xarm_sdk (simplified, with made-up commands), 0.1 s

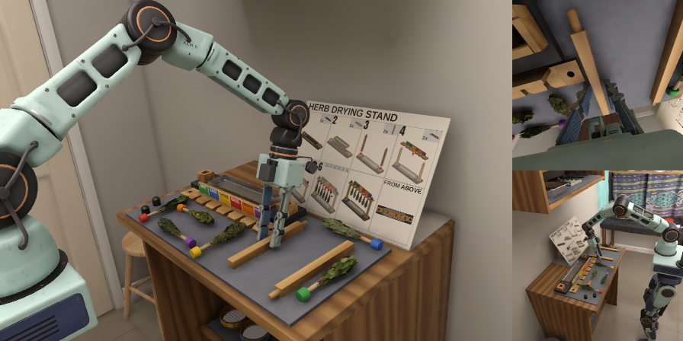R 526 -15 38, -35 0 -94, -1 -100 1, 32. Base. Camera -26 -653 529, 60 72 -36, 74 -67 -10
arm.set_servo_cartesian([525.6, -14.5, 37.9, 179.4, 20.2, -1.0])
arm.set_gripper_position(194)
base.move(0.0, 0.0, 0.0)

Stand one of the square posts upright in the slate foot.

arm.set_gripper_position(59)
